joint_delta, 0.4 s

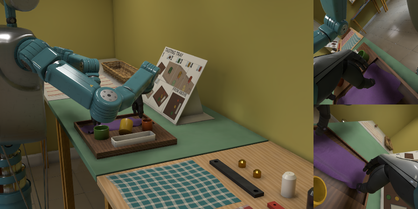R joints 42 55 -28 102 89 -77 -45, 478 -273 864, 1 1 -100, 31 95 1, 42, tips 15 18 124, 21 75 125, 4 75 125. L joints 81 -12 -91 87 78 -55 -12, 298 -225 863, 1 -2 -100, 31 95 -1, 43, tips 15 -18 124, 21 -76 125, 4 -75 125. Torso joints 250. Base. Camera -462 -1595 1400, 59 75 -30, 78 -62 -2

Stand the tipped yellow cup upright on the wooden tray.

R560496503523513451556501t500500500i500500500m500500500 L550516540540537465523501t500500500i500500500m500500499 B500500500
